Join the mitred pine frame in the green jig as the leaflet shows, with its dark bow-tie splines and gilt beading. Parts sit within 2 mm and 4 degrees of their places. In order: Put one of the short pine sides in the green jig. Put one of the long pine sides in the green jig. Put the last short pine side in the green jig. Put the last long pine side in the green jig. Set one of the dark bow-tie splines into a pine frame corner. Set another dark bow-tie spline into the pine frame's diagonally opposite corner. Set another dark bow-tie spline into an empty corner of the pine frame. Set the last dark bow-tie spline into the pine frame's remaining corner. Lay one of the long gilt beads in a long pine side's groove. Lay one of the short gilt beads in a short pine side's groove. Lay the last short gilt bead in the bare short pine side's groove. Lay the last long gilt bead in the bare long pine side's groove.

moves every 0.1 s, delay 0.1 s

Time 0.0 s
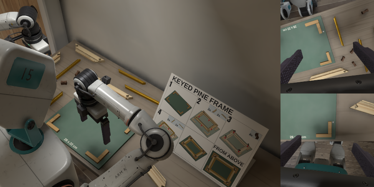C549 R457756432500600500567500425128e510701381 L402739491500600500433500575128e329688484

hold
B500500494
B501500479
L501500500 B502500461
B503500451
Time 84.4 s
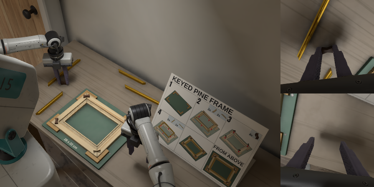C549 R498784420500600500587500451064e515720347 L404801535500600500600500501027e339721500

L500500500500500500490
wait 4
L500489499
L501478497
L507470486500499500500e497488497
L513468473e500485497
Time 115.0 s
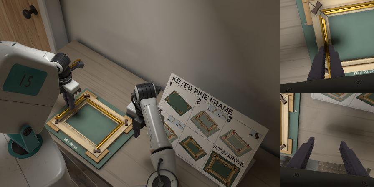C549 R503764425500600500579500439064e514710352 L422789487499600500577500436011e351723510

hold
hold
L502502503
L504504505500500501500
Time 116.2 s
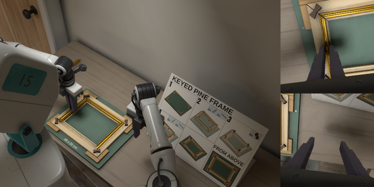C549 R503764425500600500579500439064e515710352 L423795489499600500577501436011e352723510

L499505500
L499504500
hold
hold
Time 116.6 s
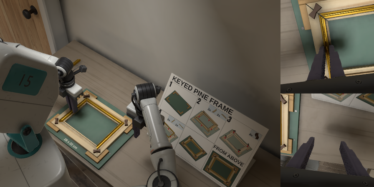C549 R503764425500600500579500439064e515710352 L423796489499600500577501436011e352724510

L500500500500500500500
hold
hold
hold
L500500500500500500525
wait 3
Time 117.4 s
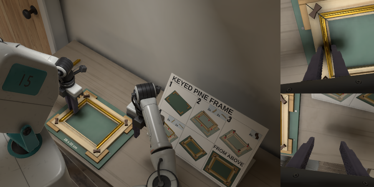C549 R503764425500600500579500439064e515710352 L423796489499600500577501436036e352724510

hold
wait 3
L500491501
L499482505
L495480521
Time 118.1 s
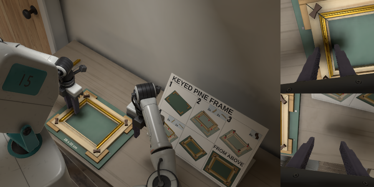C549 R503764425500600500579500439064e515710352 L423793489499600500577501436036e351723510

L492484538
L490490549
L489494555
L488497556
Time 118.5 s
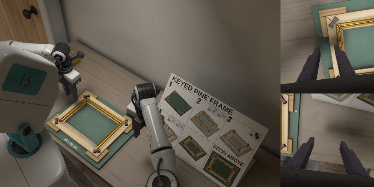C549 R503764425500600500579500439064e515710352 L420787507500600499577500436036e345726508

L488499556501499500500
L489499557
L489499557
L489499557e511494504
